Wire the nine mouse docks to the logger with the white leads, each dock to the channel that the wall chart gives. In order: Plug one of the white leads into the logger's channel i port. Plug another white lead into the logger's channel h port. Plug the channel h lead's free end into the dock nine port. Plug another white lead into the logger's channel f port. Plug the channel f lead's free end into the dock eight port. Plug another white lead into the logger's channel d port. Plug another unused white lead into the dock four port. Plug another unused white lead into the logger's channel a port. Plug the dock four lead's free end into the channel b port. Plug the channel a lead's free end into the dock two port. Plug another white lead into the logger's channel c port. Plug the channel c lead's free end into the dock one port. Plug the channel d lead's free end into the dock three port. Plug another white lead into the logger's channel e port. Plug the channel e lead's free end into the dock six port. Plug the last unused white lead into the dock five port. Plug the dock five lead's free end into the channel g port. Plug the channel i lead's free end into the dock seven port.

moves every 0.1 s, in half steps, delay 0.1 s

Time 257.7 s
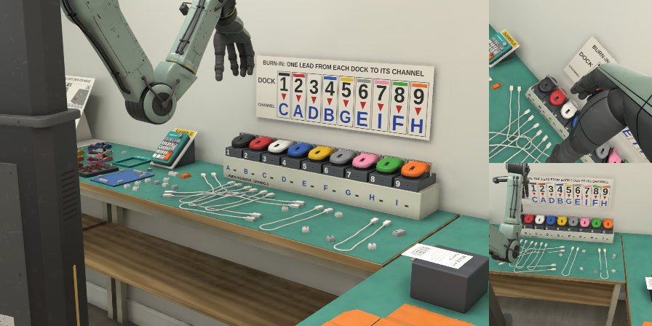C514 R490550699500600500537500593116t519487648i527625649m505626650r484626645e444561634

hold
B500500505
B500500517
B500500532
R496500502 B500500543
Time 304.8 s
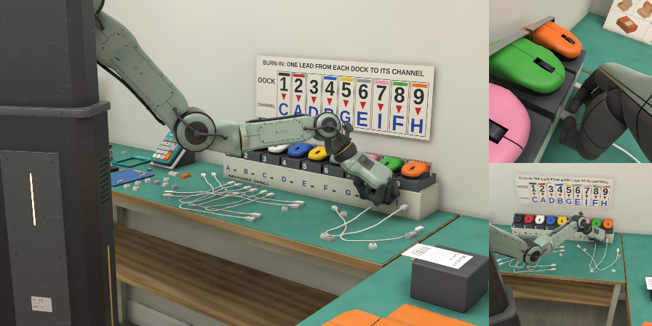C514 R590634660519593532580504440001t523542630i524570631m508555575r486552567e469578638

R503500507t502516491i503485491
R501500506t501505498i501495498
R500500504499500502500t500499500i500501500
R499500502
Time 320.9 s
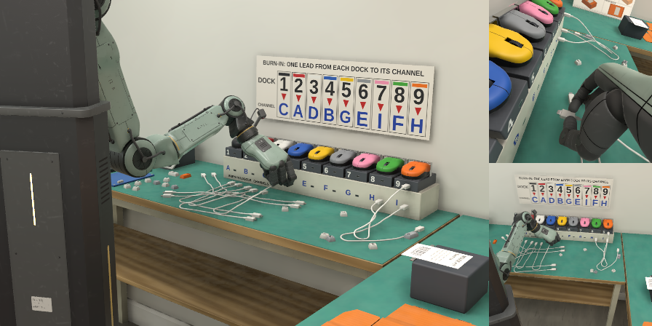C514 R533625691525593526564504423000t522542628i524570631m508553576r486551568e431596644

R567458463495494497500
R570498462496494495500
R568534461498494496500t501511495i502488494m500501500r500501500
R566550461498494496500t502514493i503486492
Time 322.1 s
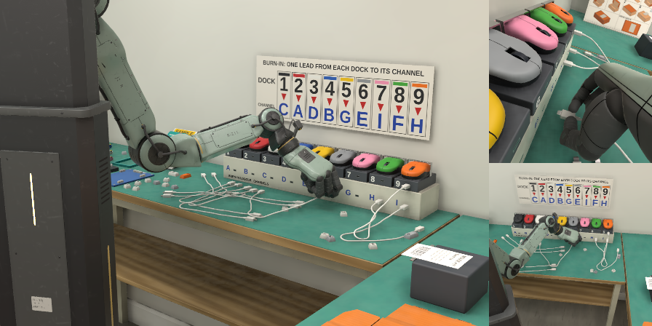C514 R557634678526594524570498429001t521542629i524570631m508554575r486552567e442593643

Rr500499500
R504500505502498497500
R512500515506496494500
R516500520
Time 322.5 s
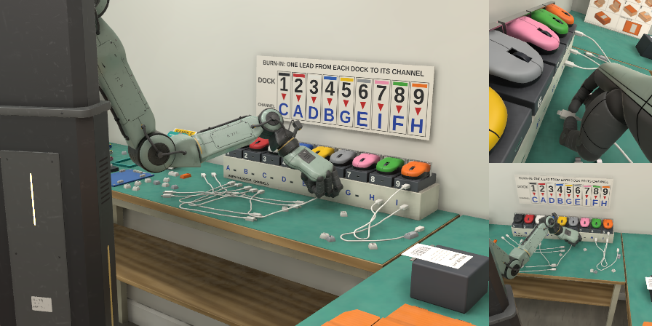C514 R558635680528592526571498430001t522542628i524570631m508554574r486551567e442593643

R514498519502498497500
R510500514
R506498509
R506498506
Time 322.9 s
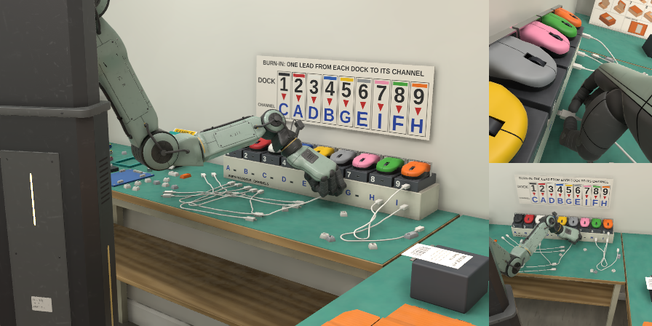C514 R561634683529592527571498430001t522542628i524570631m508554574r486551567e444592644

R506500506
Rt502511495i502489494m500500501r500500501
Rt503513494i503487493
R501498506t503515493i503485491
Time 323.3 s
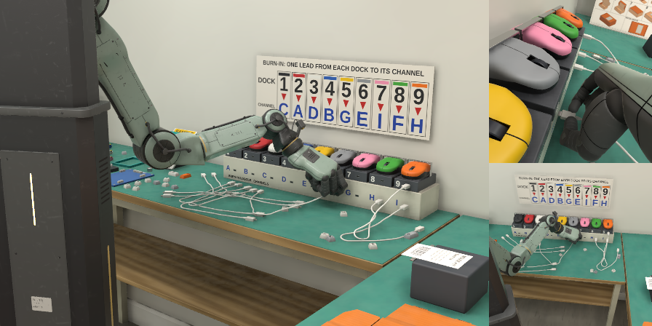C514 R561634683529592527571498430001t521542628i524570631m508554575r486551567e445591645

Rt503517492i503483490
Rt504519490i503482488
R502500504t505520489i504480487
hold
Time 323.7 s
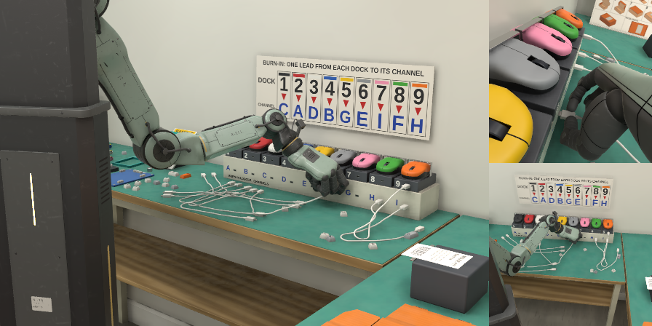C514 R561634683529592527571498430000t521543628i526570631m508554575r486551568e445591645

R502502504501502498500
R503502507504504498500
R503502509504504498500
R505502510502502497500
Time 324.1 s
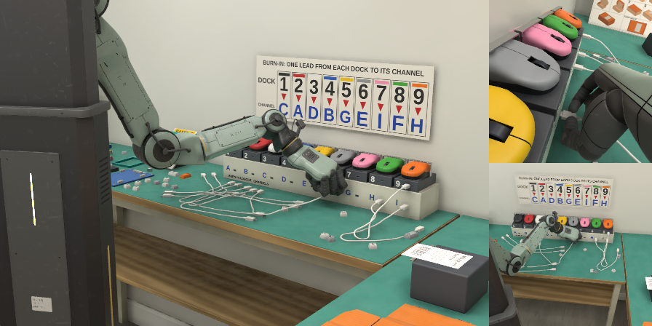C514 R562634684531591528570498428000t521543628i524570631m508554575r486551568e445591645

R508500513
R508500513
R508500510
R506500509
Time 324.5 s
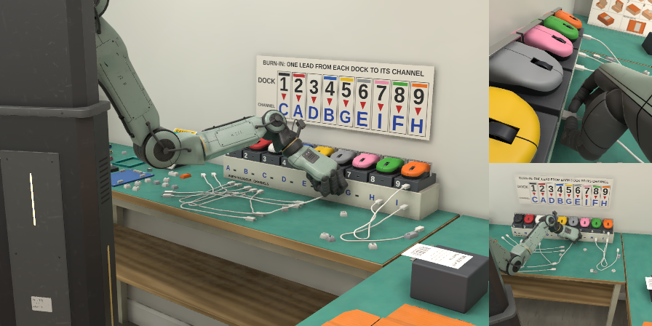C514 R562634684532590528569498428000t521543628i524570631m508554575r486551568e445591645

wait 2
R504500505t504514493i503485492
R501500503t501504498i501495498
R499502502t500499500i500501500
R498502499499500502500
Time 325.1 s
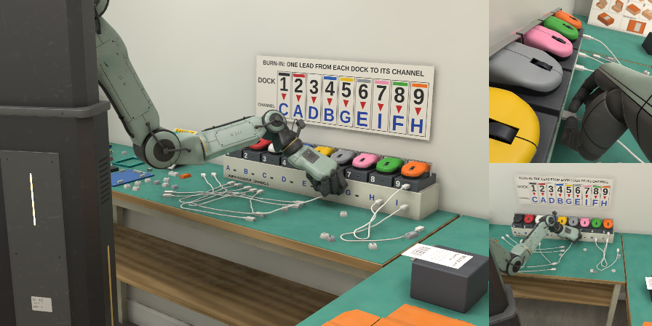C514 R562634684532590528570498428001t520543628i524570632m508554575r486551568e445591645

R497500498t500499500i500501500
R497498498t500499500i500501500
R497488498t500496500i499503500
R494478498i499503499
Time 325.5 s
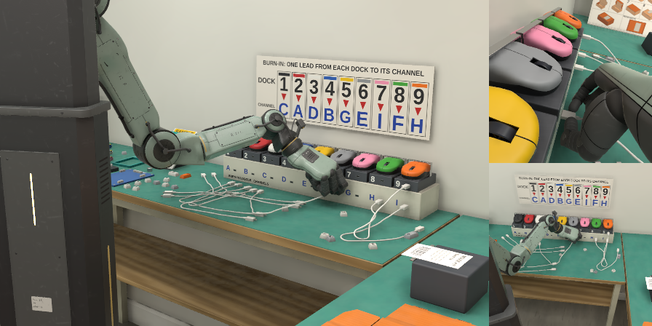C514 R562633684531591528570498428004t520541628i524573632m508554575r486551568e445591645

R481478504500496500500t501498500m500499502r500499502
R462488514501490503500i500501499m500499507r500498506
R439494525501488506500r500499506
R417498532501488506500i500499500m500500507r500499507
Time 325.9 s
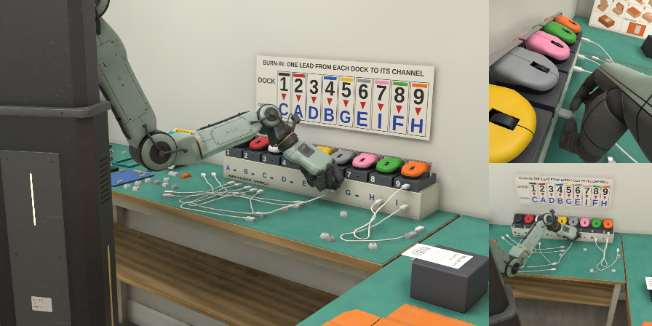C514 R556630686529591530573499431007t521538628i524575631m508553580r486550571e439594643

R407500537499488504500t501500501m500500507r500499506
R404502538498488506500m500500506r500499505
R407504537500486507500m500499505r500499503
R407506537500486507500m499500502
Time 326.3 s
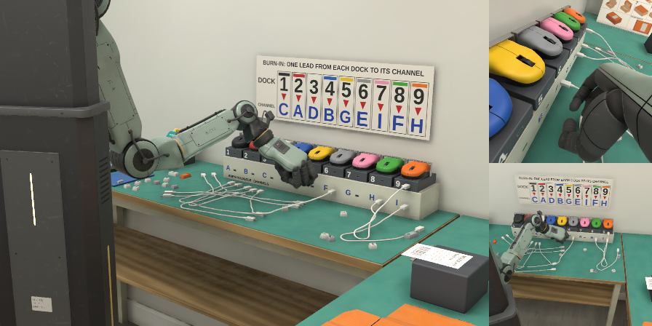C514 R532630695522592532579502439006t522538629i524574631m508553588r487549579e427598640

R407508537500486507500r500500501
R412506536500486507500
R429506528501488506500
R449504519499490504500m500500501
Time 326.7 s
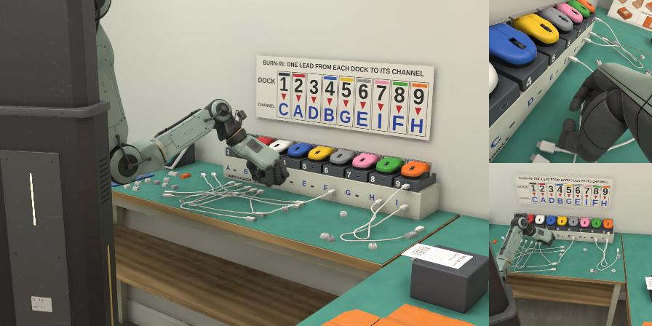C514 R515631702516593533584505446006t522538629i524574631m508553589r486549580e419600636

R474502511
R492502505501498503500
hold
hold
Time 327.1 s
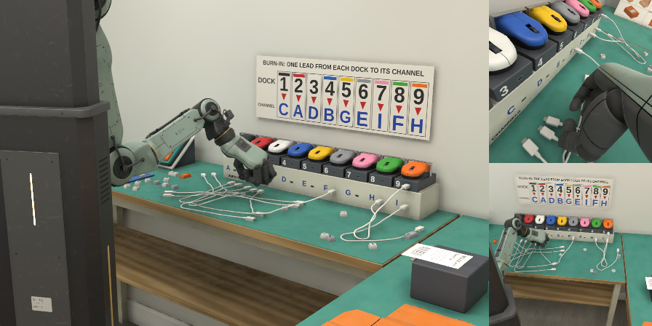C514 R510632704513593534586506449006t522538629i524574631m508552590r486549580e418600635

R506518516
R510536528500502500500
R510540525
R508532513500502500500
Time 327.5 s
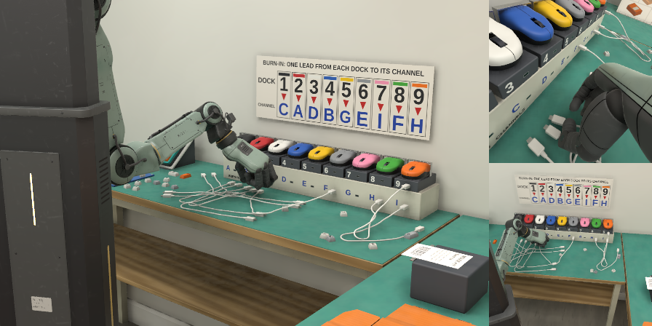C514 R511637707513593533585506448006t522538629i524574631m508552590r486549580e420599638

R513518499500512500500
R520504487501524498500
R524502482500528500500
R522502481500528500500
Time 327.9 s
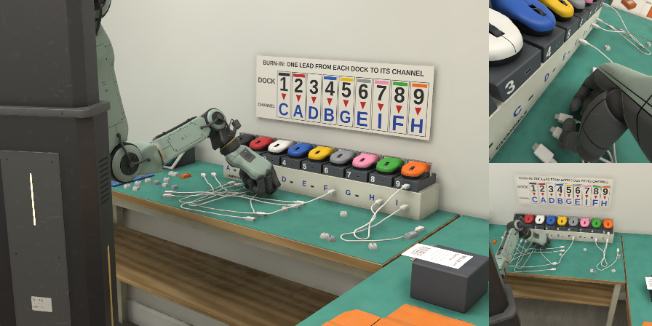C514 R515640706517593532579506439006t522538629i524574631m508552590r486549580e422598641

R512506489
R501508498500502500500
R497506501
R499504502
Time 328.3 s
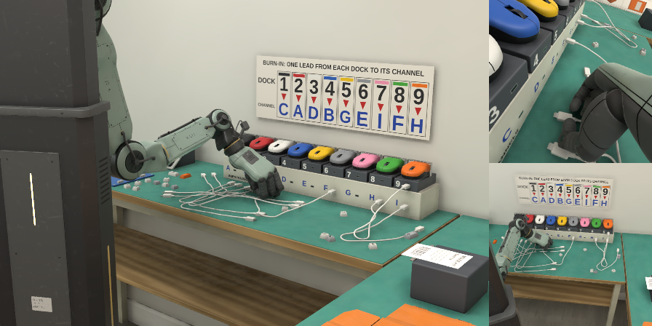C514 R517642705520593530573507432006t522538629i524574631m508552590r486549580e423598642

Rt500500499
hold
hold
hold
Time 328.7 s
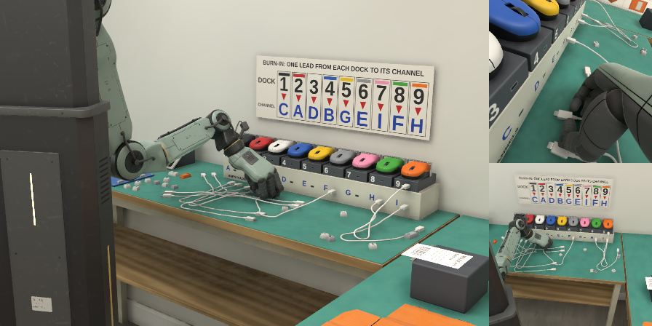C514 R517642705520593530573507432006t522539628i524574631m508552590r486549580e423598642

Rt500499500
hold
R500494500500498500500
R501480503500494500500
